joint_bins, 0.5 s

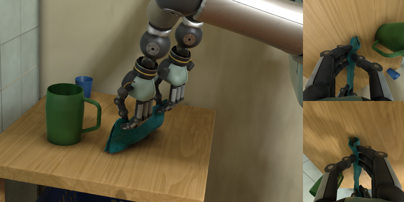R joints 119 17 -125 125 -65 -5 36, 468 -119 104, 27 -12 -96, -87 40 -29, 3, tips 0 -2 141, 23 14 146, 0 19 148, -23 15 147. L joints 108 20 -114 109 -61 -5 -26, 535 36 104, 27 -10 -96, 87 -39 29, 4, tips 0 3 141, 23 -11 145, 0 -19 148, -23 -14 145. Torso joints 597. Camera 311 1175 615, 13 -92 -36, -98 -17 9

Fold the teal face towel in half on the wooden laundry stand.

116 77 129 154 108 96 209 0 128 128 128 128 128 128 128 128 128 128 128 128 121 148 114 184 139 65 151 0 128 128 128 128 128 128 128 128 128 128 128 128 128
